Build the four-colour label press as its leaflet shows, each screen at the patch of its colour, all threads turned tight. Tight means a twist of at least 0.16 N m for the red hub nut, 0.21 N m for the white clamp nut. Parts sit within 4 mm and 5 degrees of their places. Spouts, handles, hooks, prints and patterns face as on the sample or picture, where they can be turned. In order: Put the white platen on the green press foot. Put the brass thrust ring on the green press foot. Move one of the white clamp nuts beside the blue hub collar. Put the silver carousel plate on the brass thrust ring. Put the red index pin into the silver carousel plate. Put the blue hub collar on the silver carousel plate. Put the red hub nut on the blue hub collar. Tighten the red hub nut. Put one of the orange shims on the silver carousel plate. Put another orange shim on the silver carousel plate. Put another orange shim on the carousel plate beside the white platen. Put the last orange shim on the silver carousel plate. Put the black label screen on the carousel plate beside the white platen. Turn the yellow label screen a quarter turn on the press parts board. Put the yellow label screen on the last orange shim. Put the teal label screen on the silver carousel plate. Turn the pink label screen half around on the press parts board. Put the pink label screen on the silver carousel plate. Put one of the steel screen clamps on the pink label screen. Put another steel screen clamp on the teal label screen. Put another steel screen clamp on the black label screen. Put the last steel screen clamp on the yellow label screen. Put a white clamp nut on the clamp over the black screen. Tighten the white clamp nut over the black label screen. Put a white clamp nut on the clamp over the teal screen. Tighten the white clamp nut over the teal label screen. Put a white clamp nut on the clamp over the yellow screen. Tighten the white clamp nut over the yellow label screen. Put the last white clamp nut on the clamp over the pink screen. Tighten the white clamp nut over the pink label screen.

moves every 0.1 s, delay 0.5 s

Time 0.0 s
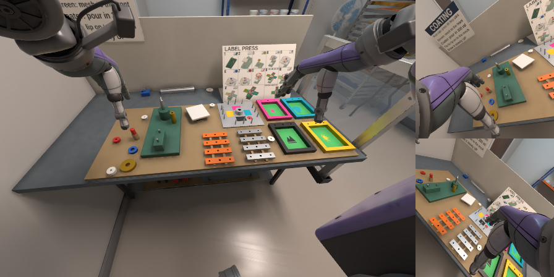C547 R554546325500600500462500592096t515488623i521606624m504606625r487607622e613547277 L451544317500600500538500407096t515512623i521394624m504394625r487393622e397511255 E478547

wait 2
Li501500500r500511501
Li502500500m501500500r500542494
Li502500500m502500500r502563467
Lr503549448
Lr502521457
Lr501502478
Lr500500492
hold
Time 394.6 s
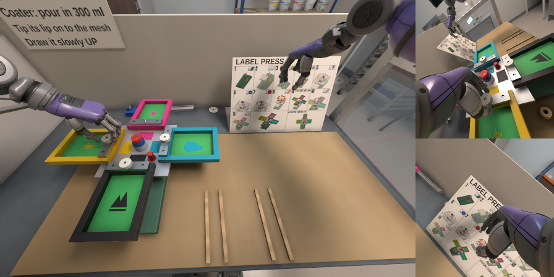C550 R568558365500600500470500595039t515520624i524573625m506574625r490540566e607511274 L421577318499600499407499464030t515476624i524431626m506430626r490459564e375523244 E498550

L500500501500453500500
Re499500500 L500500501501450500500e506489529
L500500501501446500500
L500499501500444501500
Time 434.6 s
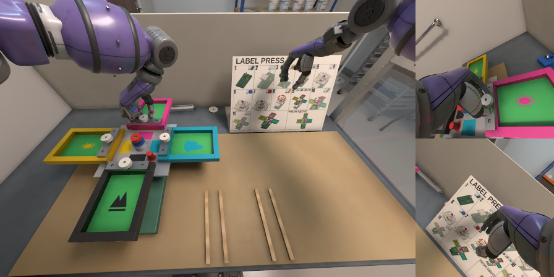C550 R568557364500600500470500595039t515520624i524573625m506574625r490540566e608511274 L443576341500600499593500537026t515474624i524434625m507433625r490460566e424508294 E497550

L499500499500559499500t499476492r500500497e452506468
L499500499500560499500i498511497r500500497
L499500499500560499500t498478493i498510497r500500497
L499500499500557499500t498482494i498508497m500509497r500499497e463512463
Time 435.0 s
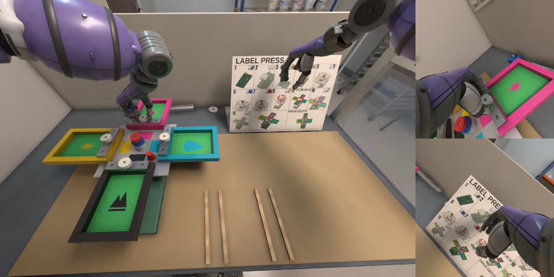C550 R568557364500600500470500595039t515520624i524573625m506574625r490540566e607511274 L443576341500600499597500476022t517472624i523435625m506435625r490460564e416504289 E497550

L499500499500553499500t497485496i499507498m500507498r500499497
L499500500500548499500t497487496i499506498
L498500500501543499500r500499498e488507485
L498500500501539499500t498488497
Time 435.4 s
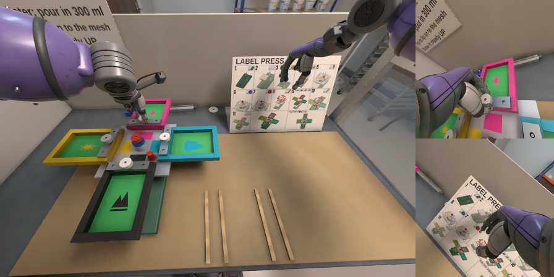C550 R568557365500600500470500595039t515520624i524573625m506574625r490540566e608511274 L443576341500600499545499411022t517472624i524435625m506435625r490459560e398505277 E497550

L498500501500538499500m500507497r500499499
L499500501499539499500t499487496i499507498m500508497
L499500501500539499500t499486496
L499500501500542499500t499485496i499507498
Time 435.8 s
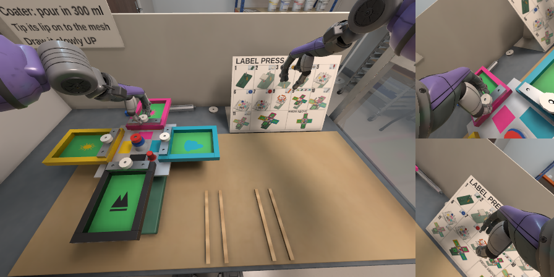C550 R568557364500600500470500595039t515520624i524573625m506574625r490540566e608511274 L443576340499600499473499404022t515472624i524435625m506434625r490458557e387509265 E497550

L499500501500547499500t499484495i499508498m500508497
L499500502499553500500
L499500502499556500500e535509540
L500500501499559499500
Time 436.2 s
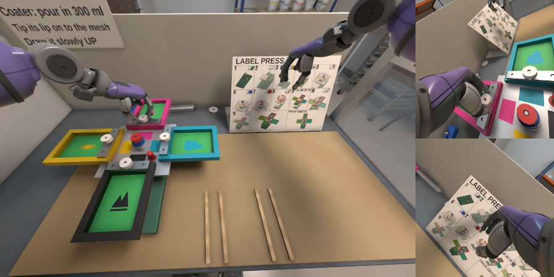C550 R568557364500600500470500595039t515520624i524573625m506574625r490540566e608511274 L443576340499600499426499433023t515472624i524435625m506434625r490457556e385513264 E497550

L501500501500559499500
L501500501500559500500e554503539
L501499501499560500500
L501499501499553501500t499490498i499505499m500506498
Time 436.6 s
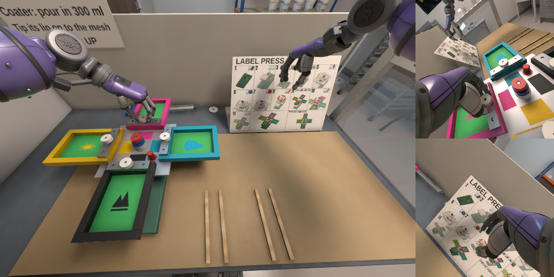C550 R568557365500600500470500595039t515520624i524573625m506574625r490540566e608511274 L443576341499600500400499496022t515471624i524435625m506434625r490457556e391521273 E497550

L501499501499531501500t500498500i500501500m500502500
L501499500500504501500t500501500i500499500m500499500
L500500500500473501500t500501500i500499500m500499500e480497491
L499500500500451500500t500502500i500498500m500498500
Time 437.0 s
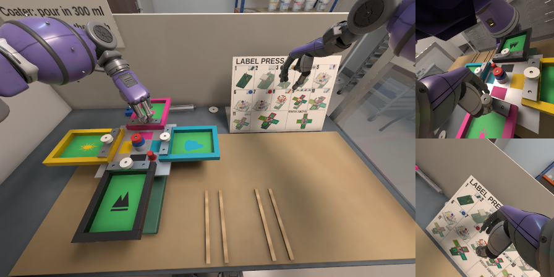C550 R568557365500600500470500595039t515520624i524573625m506574625r490540566e608511274 L443576341500600500431500573022t515471624i524435625m506434625r490457556e409523290 E498550

L499500500500441500500m500498500e448496471
L499499499500440500500
L500499499500440499500
L500499499500441499500e455494457
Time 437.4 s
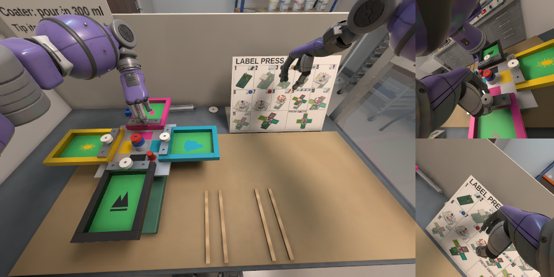C550 R568557365500600500470500595039t515520624i524573625m506574625r490540566e607511274 L443576341500600500457500590025t516473624i525433626m506433626r490457556e421524296 E497550

L500499499500442499500t500501500i499499500r500501503
Re500500500 L500499499500445499500r500502505e473486464
L501499500501452499500r500501505e483482473
L501499500501459499500r500501505
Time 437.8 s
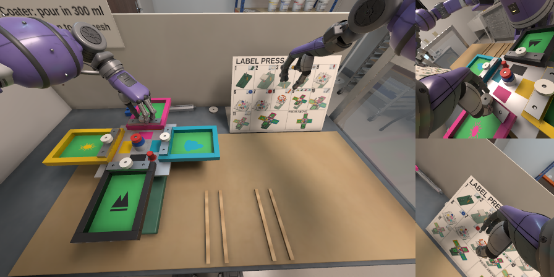C550 R568557364500600500470500595039t515520624i524573625m506574625r490540566e608511274 L443576341498600500404499530029t516475624i525431626m506431626r490457556e403522285 E498550

L501500500501461500500r500501504e497480489
L501501499500462500500t499501500r500501504e498489493
L501499499500463499500e498501497
L500500500500462500500e499513503
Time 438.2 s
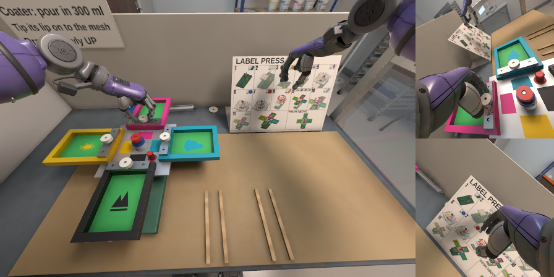C550 R568557364500600500470500595039t515520624i524573625m506574625r490540566e608511274 L443576341499600499413499451030t516475624i524430626m506431626r490459559e387518269 E497550

L500500501500455501500e504516512
L500500501500447500500
L500500502501443500500
L501499502501441501500
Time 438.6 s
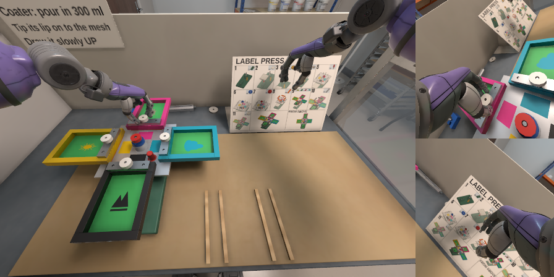C550 R568557364500600500470500595039t515520624i524573625m506574625r490540566e607511274 L443576340500600499451499413030t515476624i524430626m506431626r490460565e385511263 E497550

L501500501500440501500e541493541
L501500500499440501500r500500501e544492538
L500500500499441501500e546492534
L500501500499441501500e548487529
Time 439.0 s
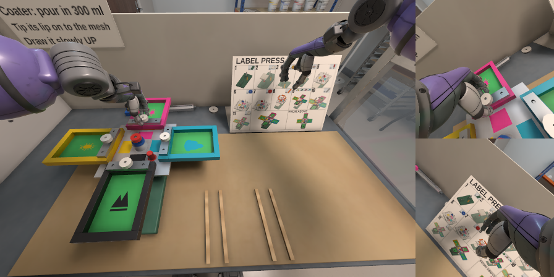C550 R568557364500600500470500595039t515520624i524573625m506574625r490540566e608511274 L443576340501600499518499402031t515476624i524430626m506430626r490460565e387516268 E498550

L500500500499440501500e550480524
L500499500499440501500e546485519
L501498501500457501500
hold
